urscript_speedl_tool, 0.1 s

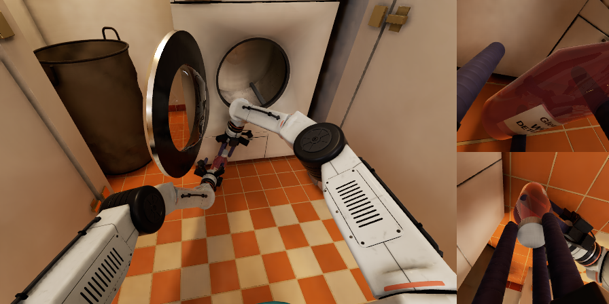R -18 609 717, -30 95 12, 87 32 -37, 38. L -60 709 744, 19 15 97, 75 -66 -5, 94. Camera 797, 0 65 76, 100 0 0

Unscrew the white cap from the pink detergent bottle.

speedl(in_tool([0.001, -0.001, -0.008, -0.01, -0.01, -1.56]), a=5) # right
rq_move(184) # right
speedl(in_tool([0.000, 0.000, 0.000, 0.00, 0.00, 0.00]), a=5) # left
rq_move(53) # left
